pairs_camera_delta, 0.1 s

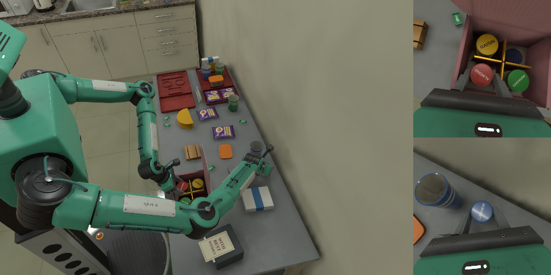R 274 142 1218, 42 19 89, 78 43 -46, 51. L -115 225 1166, 54 48 69, 21 72 -66, 55. Base. Camera 1045, -5 -68 -73

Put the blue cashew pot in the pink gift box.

R: position x=+0 y=+1 z=+0 grip=-3 | L: position x=+0 y=-1 z=-2 rotation rx=+0.0 ry=+0.1 rz=-0.1 | base forward=+0 left=+0 turn_left=+0.0
